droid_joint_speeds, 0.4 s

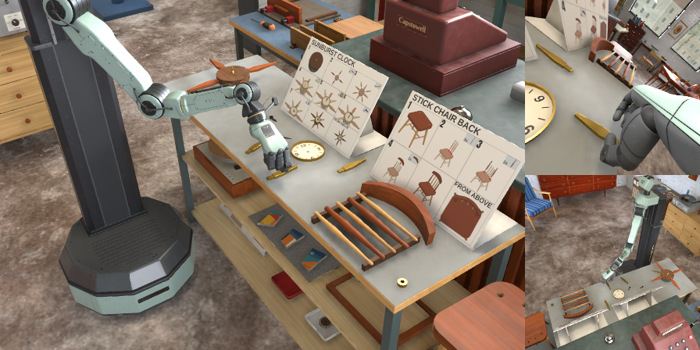R joints -42 32 76 -24 -78 39, 644 412 35, 1 0 -100, 100 2 1, 16, tips 22 32 129, 23 81 130, 8 53 89, -13 49 80. Torso joints 582. Base. Camera 1906 -342 1105, -70 39 -60, 52 85 -5

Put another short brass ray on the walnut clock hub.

[-0.05, 0.05, -0.20, -0.08, 0.10, 0.12, 0.86, 0.000, 0.000, 0.000, 0.000, 0.000, 0.000, 0.000, 0.000, 0.000, 0.000, 0.000, 0.000, 0.000, 0.000, 0.000, 0.000]
